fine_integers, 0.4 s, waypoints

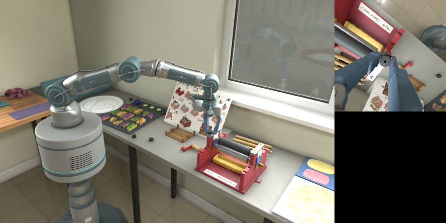R -483 -565 189, -1 0 -100, 80 59 -1, 26. Base. Camera -1338 201 838, 77 -47 -43, -53 -85 0
-48276,-56495,18882,-14130,-28016,104,2598,0,0,0

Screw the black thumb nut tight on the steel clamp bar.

-48076,-57357,18906,-25285,-18723,26,1476,-1,3,-1
